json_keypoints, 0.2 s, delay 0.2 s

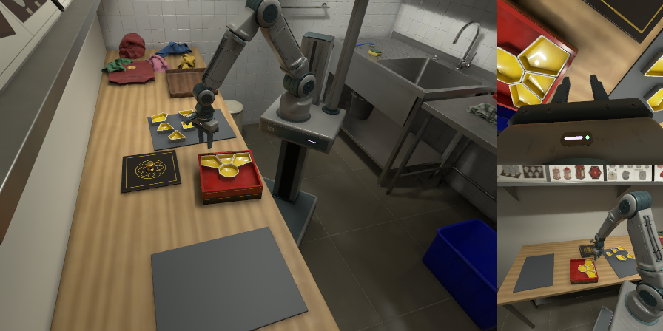R 429 -260 103, 0 -1 -100, -22 -97 1, 40. Base. Camera 1237 287 802, -71 -30 -64, -44 90 6
{"arm": {"points": [429.1, -258.9, 222.6, 435.6, -230.7, 102.4, 422.3, -288.9, 102.9]}, "base": [0.0, 0.0, 0.000]}

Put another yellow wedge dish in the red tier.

{"arm": {"points": [351.1, -346.6, 222.3, 359.7, -325.9, 102.2, 342.2, -368.8, 102.5]}}
